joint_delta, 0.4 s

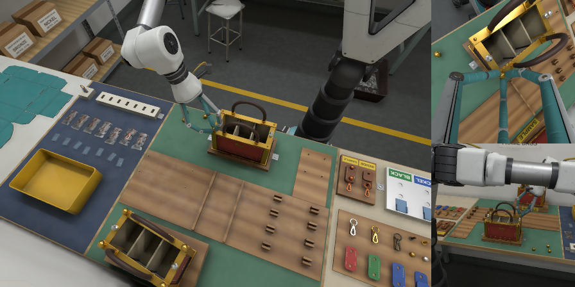R joints 75 81 -86 101 -70 74 160, 420 -315 137, -6 41 -91, 83 53 19, 9, tips 0 -13 198, 8 6 198, -9 6 198. Torso joints 393. Base. Camera 773 -84 740, -44 -28 -86, -49 87 -4

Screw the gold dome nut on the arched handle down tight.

R492501504502497498379498t500500499i500500500m500500500 B500500500
